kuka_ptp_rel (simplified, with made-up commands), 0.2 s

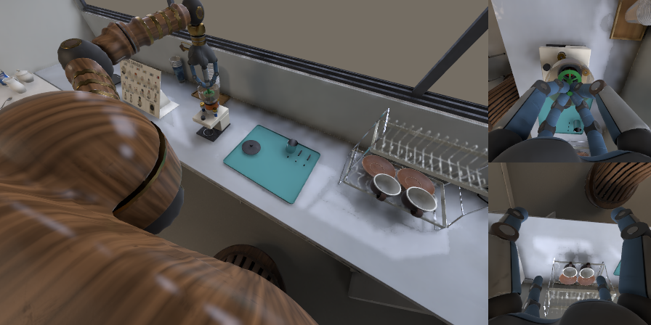R joints 102 98 -61 134 116 -104 -15, 365 -468 1303, 0 0 -100, 61 79 0, 195, tips 0 -110 179, 109 0 179, 0 109 179, -109 0 179. L joints 75 96 -87 80 95 -94 -124, 650 667 1183, 0 0 -100, 64 77 0, 8, tips 0 14 178, 14 0 178, 0 -14 179, -14 1 178. Torso joints 407. Base. Camera 93 42 1641, 47 33 -82, 57 -82 0

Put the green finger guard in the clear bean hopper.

L: PTP_REL {A1 0.00, A2 -0.34, A3 -0.15, A4 0.02, A5 -0.31, A6 0.21, A7 -0.02}
L: GRIP(0.0)
